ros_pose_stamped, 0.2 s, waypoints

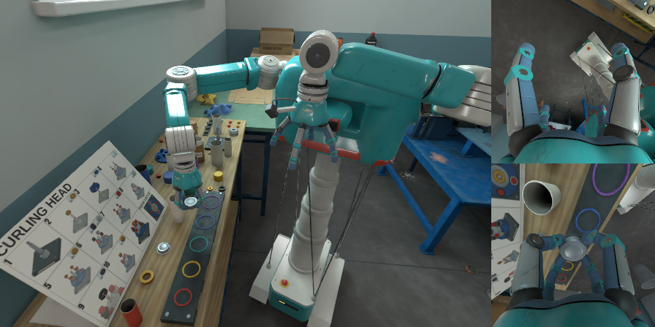R 502 -313 130, 0 1 -100, 4 100 1, 37, tips 0 -24 123, 25 0 123, 0 26 123, -25 0 122. L 418 -22 355, 0 0 -100, 0 -100 0, 126, tips 0 73 123, 73 0 123, 0 -73 123, -73 0 123. Base. Camera 930 87 663, -73 -37 -57, -46 89 2
right_pose: {position: {x: 0.5024, y: -0.3130, z: 0.1298}, orientation: {x: -0.021, y: -1.000, z: -0.005, w: 0.001}}
right_gripper: {position: 0.0366}
right_thumb: {thumb_x: 0.0000, thumb_y: -0.0243, thumb_z: 0.1226}
right_index: {index_x: 0.0251, index_y: 0.0000, index_z: 0.1225}
right_middle: {middle_x: 0.0000, middle_y: 0.0257, middle_z: 0.1227}
right_ring: {ring_x: -0.0251, ring_y: 0.0000, ring_z: 0.1224}
left_pose: {position: {x: 0.4183, y: -0.0223, z: 0.3554}, orientation: {x: -1.000, y: 0.000, z: 0.001, w: 0.000}}
left_gripper: {position: 0.1261}
left_thumb: {thumb_x: 0.0000, thumb_y: 0.0727, thumb_z: 0.1231}
left_index: {index_x: 0.0728, index_y: 0.0000, index_z: 0.1231}
left_middle: {middle_x: 0.0000, middle_y: -0.0728, middle_z: 0.1231}
left_ring: {ring_x: -0.0728, ring_y: 0.0000, ring_z: 0.1231}
base: {forward: 0.0000, left: 0.0000, turn_left: 0.000}

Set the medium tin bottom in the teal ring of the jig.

right_pose: {position: {x: 0.5329, y: -0.2784, z: 0.1164}, orientation: {x: 0.025, y: -1.000, z: -0.003, w: 0.001}}
right_gripper: {position: 0.0218}
right_thumb: {thumb_x: 0.0000, thumb_y: -0.0178, thumb_z: 0.1200}
right_index: {index_x: 0.0168, index_y: 0.0000, index_z: 0.1194}
right_middle: {middle_x: 0.0000, middle_y: 0.0156, middle_z: 0.1190}
right_ring: {ring_x: -0.0172, ring_y: 0.0000, ring_z: 0.1197}
left_pose: {position: {x: 0.4181, y: -0.0225, z: 0.3558}, orientation: {x: -1.000, y: 0.000, z: 0.001, w: 0.000}}
